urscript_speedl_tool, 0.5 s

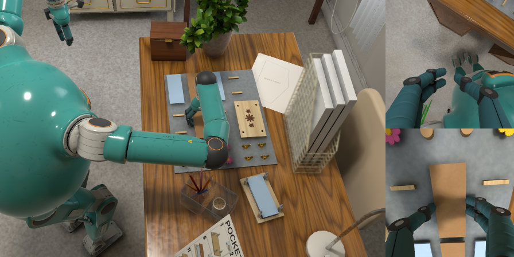R 95 1247 846, 0 100 0, -99 0 -12, 53, tips 0 -34 145, 12 35 146, -12 36 146. L -372 951 960, -1 100 0, 51 0 -86, 14, tips 0 16 146, 12 -14 147, -12 -14 147. Base. Camera 1271, 4 84 54, 100 -5 0

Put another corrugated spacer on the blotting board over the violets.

speedl(in_tool([0.017, -0.009, -0.080, 0.00, 0.00, -0.01]), a=5) # right
rq_move(179) # right
set_thumb([0.000, -0.005, 0.001]) # right
set_index([0.000, 0.005, 0.000]) # right
set_middle([0.000, 0.005, 0.001]) # right
speedl(in_tool([0.000, 0.000, 0.000, 0.00, 0.00, 0.00]), a=5) # left
rq_move(226) # left
set_thumb([0.000, 0.000, 0.000]) # left
set_index([0.000, 0.000, 0.000]) # left
set_middle([0.000, 0.000, 0.000]) # left
set_base([0.000, 0.000, 0.000])
